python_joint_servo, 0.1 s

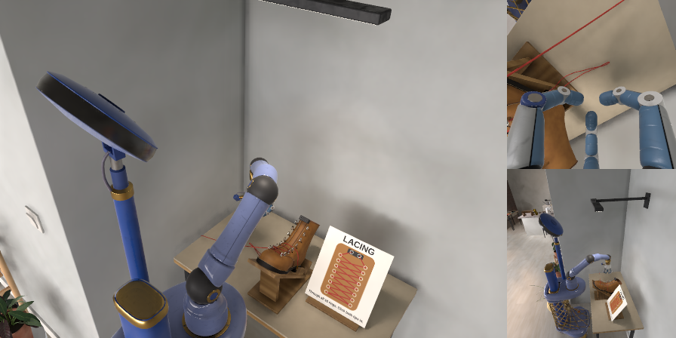R joints 14 42 48 91 -34 64 22, 535 157 1014, -1 -1 -100, 93 36 -1, 27, tips 0 -21 133, 18 10 132, -19 11 132. Torso joints 590. Base. Camera -517 -618 2174, 65 50 -57, 62 -79 2
arm.servo_j([0.237, 0.729, 0.834, 1.580, -0.586, 1.115, 0.380])
arm.gripper.move(0.027)
arm.move_thumb(0.000, -0.021, 0.133)
arm.move_index(0.018, 0.010, 0.132)
arm.move_middle(-0.019, 0.011, 0.132)
torso.move(0.590)
base.move(0.000, 0.000, 0.000)

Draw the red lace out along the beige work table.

arm.servo_j([0.119, 0.837, 0.733, 1.537, -0.624, 1.020, 0.619])
arm.move_index(0.019, 0.010, 0.132)
